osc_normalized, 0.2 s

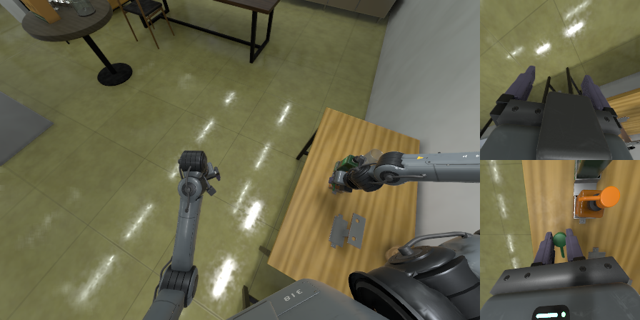R 252 -507 871, 20 -17 -96, -65 -76 0, 25. L 462 31 908, 0 0 -100, 0 -100 0, 94. Camera 216 -23 1572, 39 -16 -91, -38 -92 0

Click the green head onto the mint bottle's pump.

[0.029, -0.093, 0.086, 0.002, -0.002, -0.231, 0.59, 0.000, 0.000, 0.000, 0.000, 0.000, 0.000, -1.00]
